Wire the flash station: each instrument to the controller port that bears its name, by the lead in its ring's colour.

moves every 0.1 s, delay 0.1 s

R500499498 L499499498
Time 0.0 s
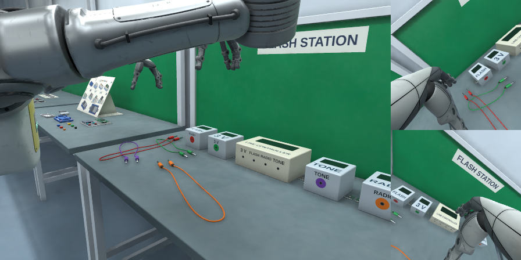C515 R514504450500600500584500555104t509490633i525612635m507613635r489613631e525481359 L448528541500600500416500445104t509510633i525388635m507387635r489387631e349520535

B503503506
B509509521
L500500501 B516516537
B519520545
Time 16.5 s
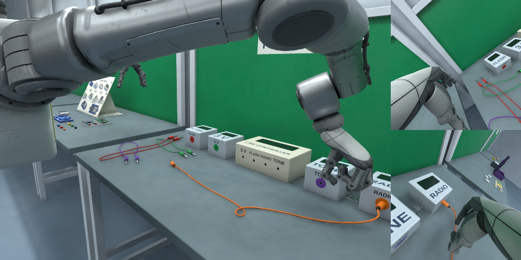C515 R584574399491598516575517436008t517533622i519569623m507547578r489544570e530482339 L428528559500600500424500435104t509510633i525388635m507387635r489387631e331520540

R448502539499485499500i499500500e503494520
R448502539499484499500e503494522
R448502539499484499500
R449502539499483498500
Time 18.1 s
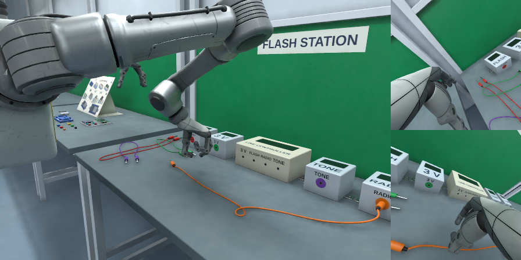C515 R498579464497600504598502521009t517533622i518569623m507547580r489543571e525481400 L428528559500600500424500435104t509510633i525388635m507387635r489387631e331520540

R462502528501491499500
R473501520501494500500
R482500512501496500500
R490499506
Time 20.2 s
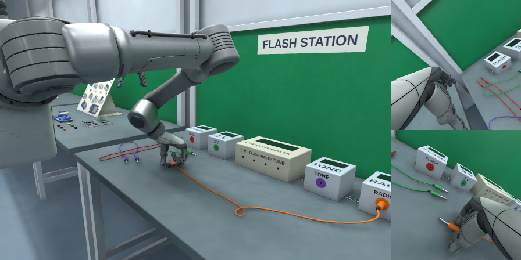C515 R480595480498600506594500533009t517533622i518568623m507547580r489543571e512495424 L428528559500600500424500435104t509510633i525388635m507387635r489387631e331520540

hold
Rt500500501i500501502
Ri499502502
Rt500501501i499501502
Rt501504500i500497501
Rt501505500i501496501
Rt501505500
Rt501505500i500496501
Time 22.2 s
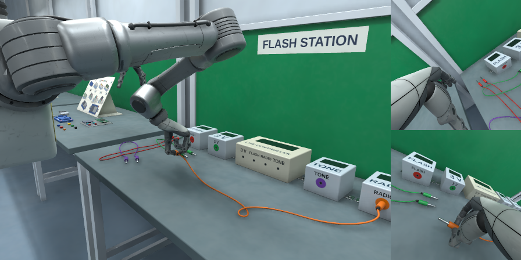C515 R485581476497600506598502521000t518542621i519564622m507547571r489545563e516486417 L428528559500600500424500435104t509510633i525388635m507387635r489387631e331520540

R547497462500531505500t504533481
R547499462500533505500t504533481r500502499
R547500462501533506500t504533481
R547501462502533506500t504533481
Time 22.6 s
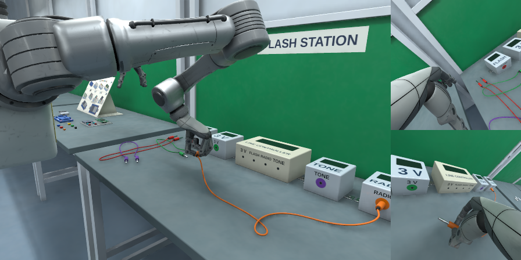C515 R504579462492599508597510479000t518542621i519564622m507548568r489546561e525486401 L428528559500600500424500435104t509510633i525388635m507387635r489387631e331520540

R547501462502532505500t504533481
R546501463502529504500t504533481
R539500468502523502500t504533481e507501467
R530500474501517502500t504533481
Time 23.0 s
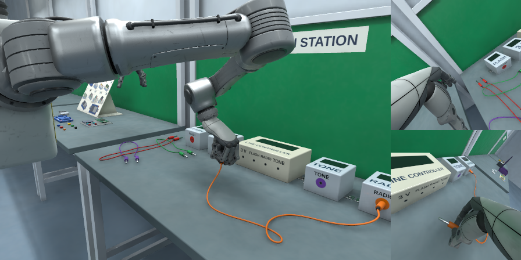C515 R523579447489598516577518438000t518542621i519564622m507548568r489547560e532488382 L428528559500600500424500435104t509510633i525388635m507387635r489387631e331520540

R520499483501510501500t504533480
R513500490501505500500t504533480
R506500495500503500500t504533481
R502499497t504533481
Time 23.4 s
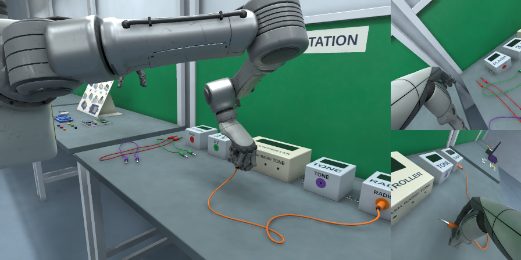C515 R533580439490598520564521427000t518542621i519564622m507548568r489547560e533488373 L428528559500600500424500435104t509510633i525388635m507387635r489387631e330520540

R500499498t504533481
Rt504533480
Rt504533480
Rt504533481
R501500500t503533481
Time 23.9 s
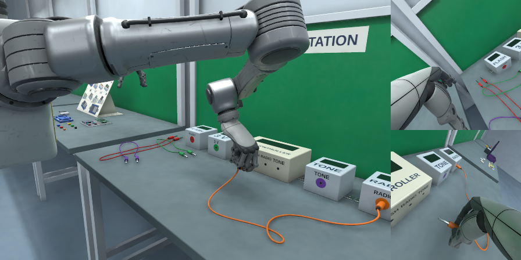C515 R534580439491598519563521425000t518542621i519564622m507548568r489547560e533488372 L428528559500600500424500435104t509510633i525388635m507387635r489387631e331520540

R507506506500501500500t503533481
R515512513500502500500t503533480
R522514519501503499500t503533480
R525512522501504499500t503533481
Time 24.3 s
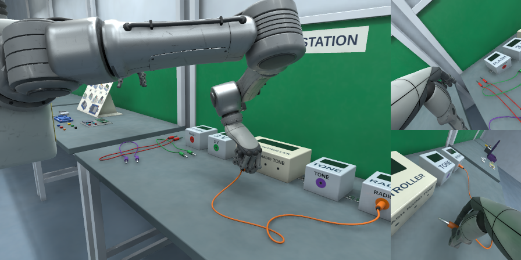C515 R538583443491598519562521424000t518542621i519564622m507548568r489547560e533490375 L428528559500600500424500435104t509510633i525388635m507387635r489387631e331520540

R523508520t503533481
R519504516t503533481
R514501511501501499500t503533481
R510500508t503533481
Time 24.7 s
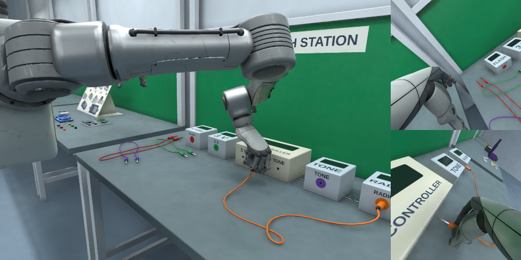C515 R547587451492598520559521422000t518542621i519564622m507548568r489547560e532495383 L428528559500600500424500435104t509510633i525388635m507387635r489387631e331520540

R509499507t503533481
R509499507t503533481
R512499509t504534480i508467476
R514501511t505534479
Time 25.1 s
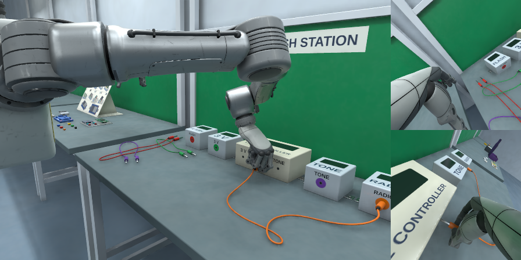C515 R550586453492598520559521422000t518542621i519563622m507548568r489547560e531496385 L428527559500600500424500435104t509510633i525388635m507387635r489387631e331520540

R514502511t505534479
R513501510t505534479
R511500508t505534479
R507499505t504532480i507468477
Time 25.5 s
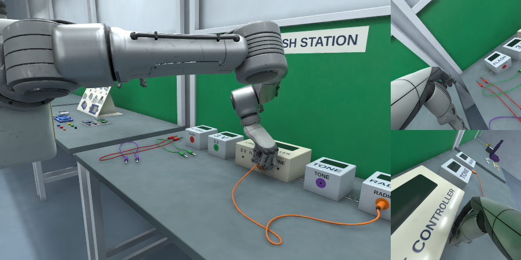C515 R555587458492598520559521422000t519548619i520557619m507548568r489547560e531498389 L428528559500600500424500435104t509510633i525388635m507387635r489387631e331520540

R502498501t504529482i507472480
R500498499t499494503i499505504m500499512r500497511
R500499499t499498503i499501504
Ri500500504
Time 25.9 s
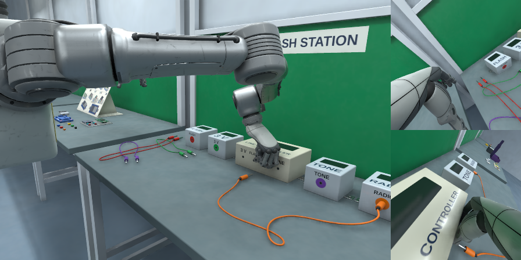C515 R556586459492598520559521422000t519546621i520558621m507547574r489544566e530498390 L428528559500600500424500435104t509510633i525388635m507387635r489387631e330520540

Rt499496501i499502501
Rt499492500i499505500
Rt498489500i499509500
Rt499491500i499508500
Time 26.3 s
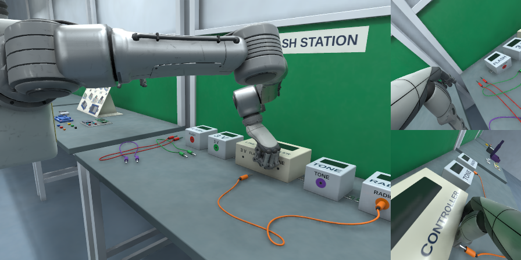C515 R556587459492598520559521422000t518540622i519562624m507547580r489544571e530498391 L428528559500600500424500435104t509510633i525388635m507387635r489387631e330520540

R500499499
hold
hold
R498492496
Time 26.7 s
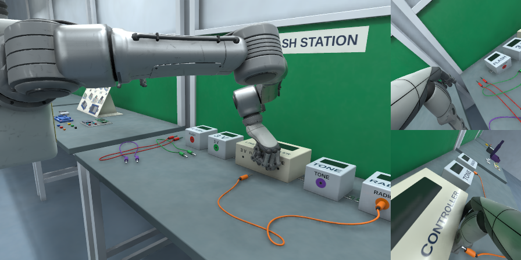C515 R556587459492598520559521422009t517533622i518568624m507547580r489544571e530498391 L428528559500600500424500435104t509510633i525388635m507387635r489387631e330520540

R496483493
R490474487
R483470482499500500500
R472479481495500497500
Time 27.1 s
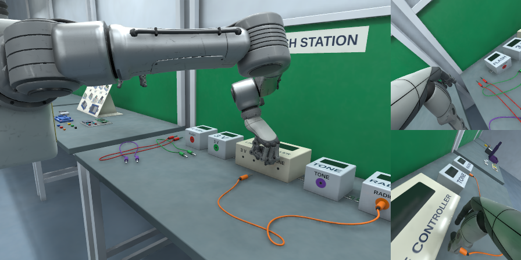C515 R554579456493598520559521422009t517533622i518569624m507547580r489544571e531494387 L428528559500600500424500435104t509510633i525388635m507387635r489387631e330520540

R463495484491500494500
R463507488489500493500
R469510493490500494500
R478510495493500496500
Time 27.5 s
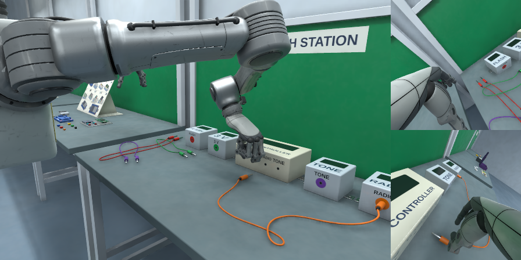C515 R540577449501600509560506421009t517533622i518569624m507547580r489544571e530489387 L428528559500600500424500435104t509510633i525388635m507387635r489387631e331520540

R486507496496500498500
R492504497
R496501498499500500500
hold
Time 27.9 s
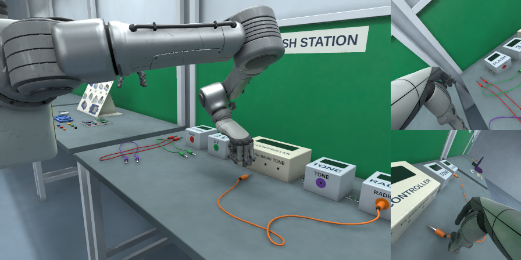C515 R535580448504600504560501420009t517533622i518569624m507547580r489544571e529491392 L428528559500600500424500435104t509510633i525388635m507387635r489387631e331520540

hold
R501507501
R503515503
R505522504
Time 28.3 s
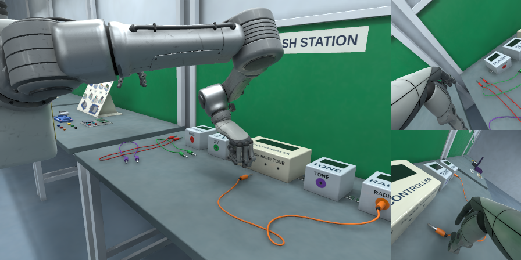C515 R535582449504600503560500420009t517533622i518569624m507547580r489544571e529491393 L428528559500600500424500435104t509510633i525388635m507387635r489387631e331520540

R505524504500500500500
R503523502
R501518500
R499513498
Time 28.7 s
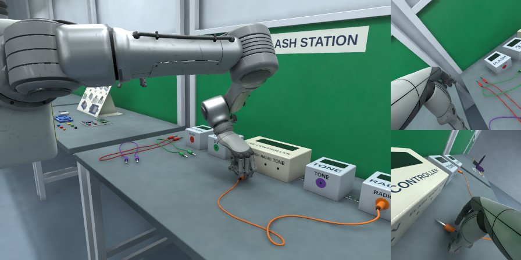C515 R537592450504600503560500420009t517533622i518569624m507547580r489544571e528498396 L428528559500600500424500435104t509510633i525388635m507387635r489387631e331520540

R500507498
R500503499
R500503499
Ri500501501
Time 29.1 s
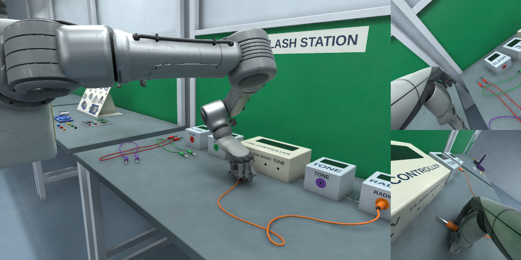C515 R537595450505600503560500420009t517533622i518568623m507547580r489544571e528500397 L428528559500600500424500435104t509510633i525388635m507387635r489387631e331520540

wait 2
Rt500503500i500498501
R500502499t501504500i500496501
Rt501504500
Rt500504500i500496501
Rt500504500i500497501
